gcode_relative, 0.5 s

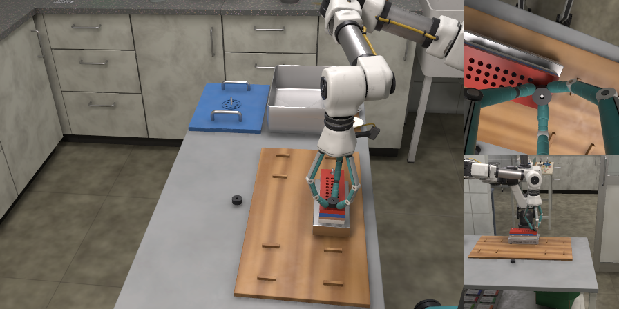R 464 34 100, 0 0 -100, 33 94 0, 20, tips 0 -16 199, 15 6 199, -13 10 199. Camera 659 1005 889, 2 -83 -56, -100 0 -4

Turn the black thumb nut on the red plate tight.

G91 G1 X-0.5 Y0.3 Z0.1 A-0.1 B0.0 C-44.8 S4.3
M100 (thumb) 0.0 6.4 -2.3
M100 (index) -9.5 -1.4 -5.1
M100 (middle) 6.8 -8.0 -5.0
